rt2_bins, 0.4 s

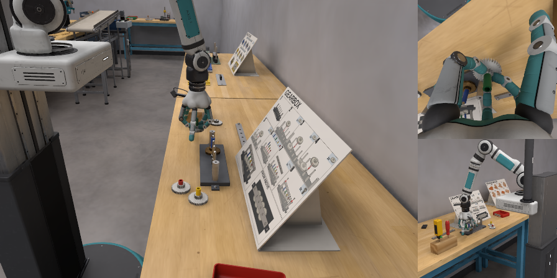R 456 199 927, 0 -1 -100, 98 18 0, 16, tips 0 -16 133, 98 -32 140, 9 13 132, -10 13 133, -105 -34 136. Base. Camera 481 -791 1372, 2 90 -44, 100 -1 3

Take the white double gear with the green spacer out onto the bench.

0 123 139 90 128 129 136 253 128 128 128 128 128 128 128 128 128 128 128 128 128 128 128 128 128 128
